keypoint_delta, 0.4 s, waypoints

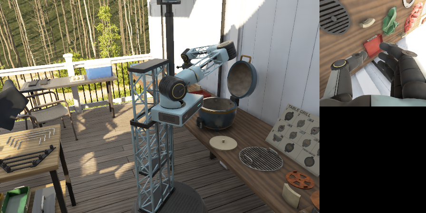R 244 588 2149, 10 83 55, 1 -56 83, 31, tips 0 -28 176, 30 26 178, 0 26 178, -30 26 178. Base. Camera 894, -2 38 92, 100 5 0

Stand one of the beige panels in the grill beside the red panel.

R474532595465511470525523467t500500500i500501500m500500500r500500500 B500500500
